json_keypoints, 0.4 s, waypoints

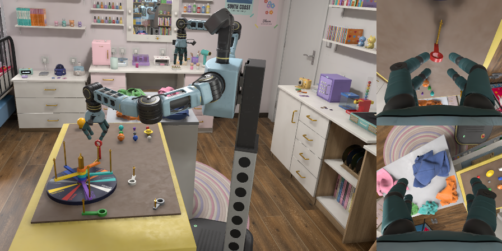R 354 -442 371, 0 0 -100, 0 100 0, 112, tips 19 -66 131, 19 66 131, -19 66 131, -19 -66 131. L 561 290 135, 7 -16 -98, 98 22 3, 34, tips 18 25 131, 19 -25 131, -19 -25 131, -19 25 131. Base. Camera -134 1639 766, 18 -92 -36, -98 -22 5
{"right": {"points": [353.7, -441.9, 491.3, 354.0, -508.0, 371.4, 354.0, -376.3, 371.2], "thumb": [18.6, -65.9, 131.2], "index": [18.6, 65.7, 131.2], "middle": [-18.6, 65.7, 131.2], "ring": [-18.6, -65.7, 131.2]}, "left": {"points": [552.9, 309.0, 253.3, 586.9, 295.6, 135.9, 534.6, 284.0, 134.3], "thumb": [18.4, 25.1, 131.0], "index": [18.6, -24.8, 130.8], "middle": [-18.6, -24.9, 131.1], "ring": [-18.6, 24.9, 131.2]}, "base": [0.0, 0.0, 0.000]}

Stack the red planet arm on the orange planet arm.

{"right": {"points": [353.6, -441.9, 491.3, 353.9, -508.0, 371.4, 353.9, -376.3, 371.2]}, "left": {"points": [557.9, 357.2, 243.1, 589.3, 316.3, 130.3, 526.1, 317.2, 130.1], "thumb": [18.4, 29.1, 131.0], "index": [18.6, -29.1, 130.8], "middle": [-18.6, -29.1, 131.1], "ring": [-18.6, 29.1, 131.2]}, "base": [0.1, 0.0, 0.000]}
